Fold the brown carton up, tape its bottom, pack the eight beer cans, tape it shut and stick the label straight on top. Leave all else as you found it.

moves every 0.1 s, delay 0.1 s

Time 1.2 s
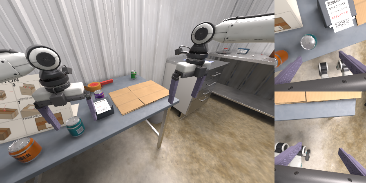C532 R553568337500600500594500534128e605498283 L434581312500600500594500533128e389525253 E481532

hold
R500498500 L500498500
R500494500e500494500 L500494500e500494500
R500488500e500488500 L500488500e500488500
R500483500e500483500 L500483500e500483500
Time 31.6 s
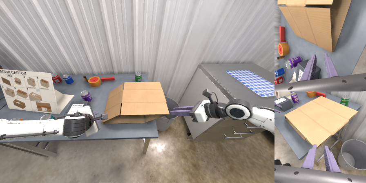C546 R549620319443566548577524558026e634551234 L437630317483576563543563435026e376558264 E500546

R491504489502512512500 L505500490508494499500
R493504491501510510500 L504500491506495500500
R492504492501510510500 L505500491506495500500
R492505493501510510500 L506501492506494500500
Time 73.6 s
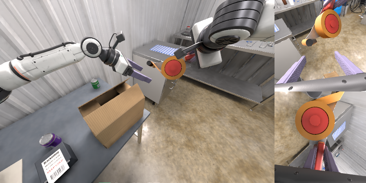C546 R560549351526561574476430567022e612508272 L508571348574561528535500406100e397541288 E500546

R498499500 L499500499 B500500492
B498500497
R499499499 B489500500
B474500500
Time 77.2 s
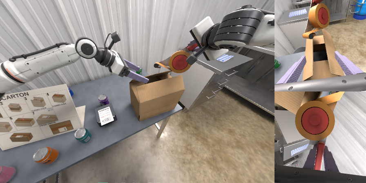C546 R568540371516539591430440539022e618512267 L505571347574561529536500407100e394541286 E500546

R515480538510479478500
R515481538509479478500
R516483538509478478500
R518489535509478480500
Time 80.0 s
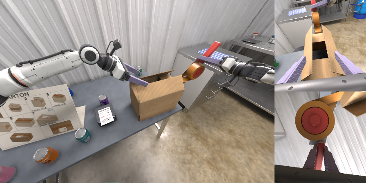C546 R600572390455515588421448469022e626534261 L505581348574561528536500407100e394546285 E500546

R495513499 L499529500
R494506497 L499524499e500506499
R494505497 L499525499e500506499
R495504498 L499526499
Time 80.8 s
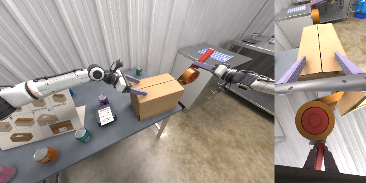C546 R595577389456515588421448469022e627538260 L505595349575559530536501407100e394553284 E500546

R489497496
R492494498499499502500 L498514498
R493490499
R493484499499498503500
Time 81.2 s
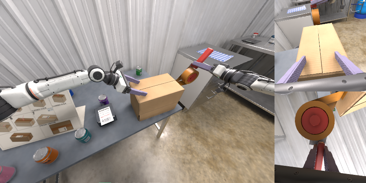C546 R593575388456515589419449469022e628537258 L505595349575559530537501407100e394553284 E500546

R493480499500499502500
R493478500
R493478500500499503500
R494478499500499502500e500486499
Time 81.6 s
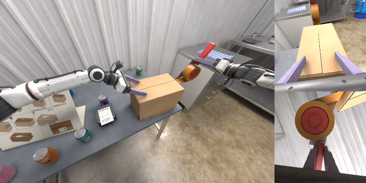C546 R592567388457515589418451469022e629534257 L505595349575559530537501407100e394553284 E500546

R492480498500498501500
R490481499501498500500
R489484498501499499500
R490485498501499499500
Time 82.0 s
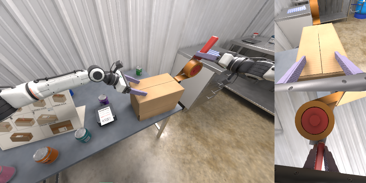C546 R590559387457515589416456468022e629529255 L505595348575559530537501407100e394553284 E500546

R489487497501499498500
R492488498502500496500
R493490498502500495500
R493490498502500495500
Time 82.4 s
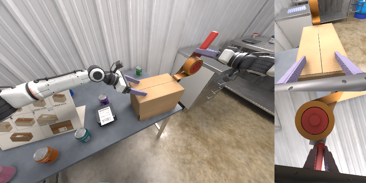C546 R586554385457516589414461466022e630527254 L505595348575559530537501407100e394553284 E500546

R492491498502500496500
R490494497502500496500
R490496497502500496500
R490497497502499496500
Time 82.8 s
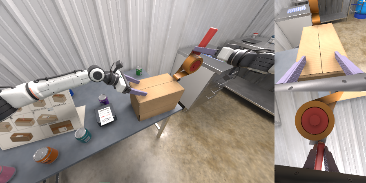C546 R582551383459516590412468465022e630527252 L505595348575559530537501407100e394553284 E500546

R490498497502499496500
R490499498502500495500
R489503497502500494500
R488504497503500494500
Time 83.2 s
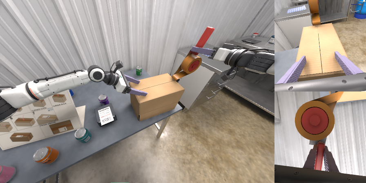C546 R577551382460517590410476464022e630528252 L505595348575559530537501407100e394553284 E500546

R485503495503500494500
R480503493502500493500
R475503491502500492500
R473503491502499491500
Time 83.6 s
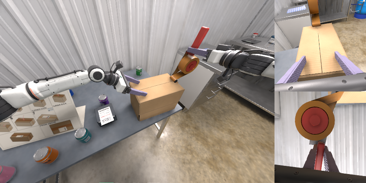C546 R569550379462516591408485464022e631531252 L505595349575559530537501407100e394553284 E500546

R473504491503499491500
R473504491503499492500
R472505491502500492500
R472505491501500492500
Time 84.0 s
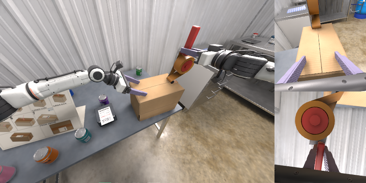C546 R558548374464516592407498464022e630531255 L505595349575559530537501407100e394553284 E500546

R478505493501499494500
R489506497
hold
R500507502
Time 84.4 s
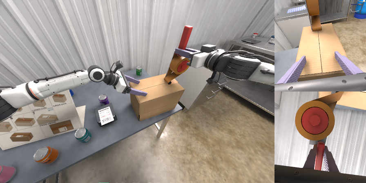C546 R552548372464516592407503463022e629531257 L505595349575559530537501407100e394553284 E500546

hold
L497506500499500501528
L496492503501500497500
L491484515502500491500
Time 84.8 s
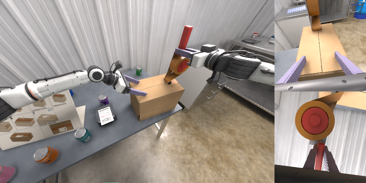C546 R552548372464516592407503463022e629531256 L504594348576557530536500407100e393554283 E500546

L481485534504500487500
L472495546506500486500
L470498549506500485500
L473502544506500486500
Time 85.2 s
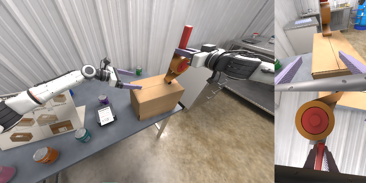C546 R552548372464516592407503463022e629531256 L494590366586538533536499407128e395565280 E500546

L478508535505499489500
L486515523504499493500
L494519510
R494507498500500497500 L499518503
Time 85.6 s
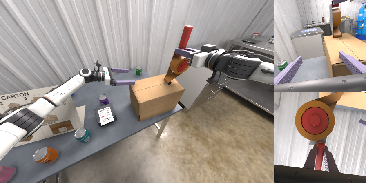C546 R552548372464516592407503463022e629531256 L487595376590525535536500407128e404574281 E500546

R484507494501500495500 L500515501e502502500
R474509491502500492500 L499516500500500502500
R468510490502500491500
R465512489502500490500 L499515500
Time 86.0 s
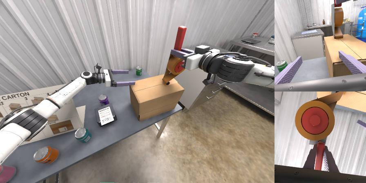C546 R541548368467515593408516464022e626530262 L487596376591522535536497407128e405574282 E500546

R465513488502499490500
R465514488501499491500
R465514489501500492500
R465514489501500492500
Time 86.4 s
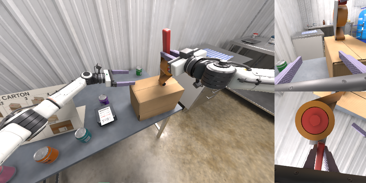C546 R528548363469514594411531466022e618528273 L487596376591522535537497407128e405575282 E500546

R465514488500499492500
R465514488500499492500
R465513488501500492500
R465512488501500493500
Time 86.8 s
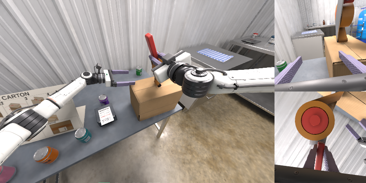C546 R514550357472513595417546469022e606526284 L487596376591522535537497407128e405575281 E500546

R466512488501499493500
R466513489501499493500
R466513489501500494500
R466513488500500494500
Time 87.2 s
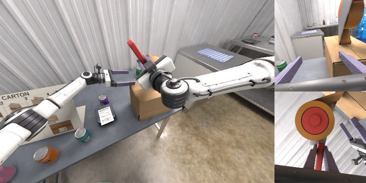C546 R499552351473512596424558471022e590525294 L487596376591522535536497407128e405575281 E500546

R466514488500500494500e456497515
R466514489500499495500e458500512
R466514489500499495500
R466514488500500495500
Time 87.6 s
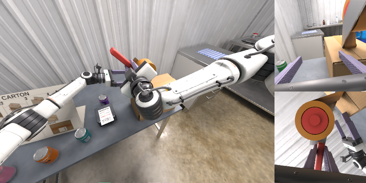C546 R485555346475511596431568474022e571525299 L487596376591522535536497407128e405574281 E500546

R466514488501500495500
R466513488501499495500
R466512489500499495500
R470511490500500496500
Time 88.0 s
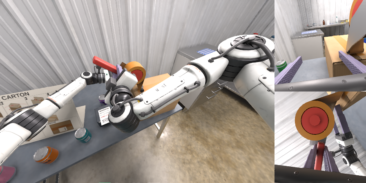C546 R471558340476510597440576477022e553526300 L487596376591522535536497407128e405574281 E500546

R476509492500500498500
R482507494500499499500
R484507496499499499500
R486509497499500499500
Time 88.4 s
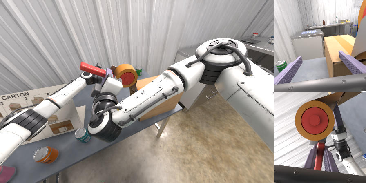C546 R462560336477510597444580479022e542527299 L487596376591522535536497407128e405574281 E500546

R488510497500500499500
R493513499500500499500
R499513501501500497500
R504516504
